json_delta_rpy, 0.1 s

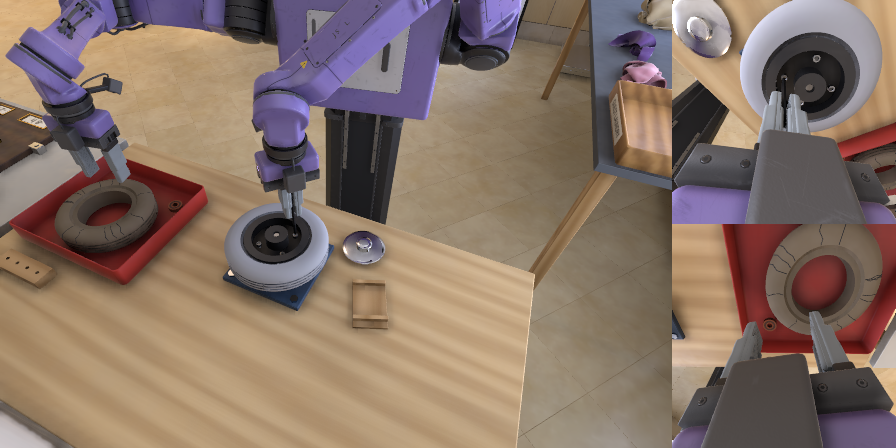R 430 -420 171, 0 0 -100, 0 -100 0, 56. L 424 -56 150, -1 0 -100, 58 -82 0, 8. Base. Camera 888 120 637, -67 -13 -73, -21 98 2

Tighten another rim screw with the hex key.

{"left": {"rotation": {"roll": 0.0, "pitch": 0.0, "yaw": 0.2}, "grip": 0.00}}
